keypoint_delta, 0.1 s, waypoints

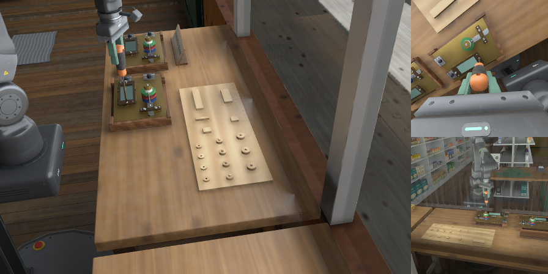R -296 618 1214, -1 100 0, -30 0 -95, 31. Base. Camera 815, -3 61 79, 100 4 0

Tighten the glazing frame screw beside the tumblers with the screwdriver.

R499494500491500469511500529 B500500500
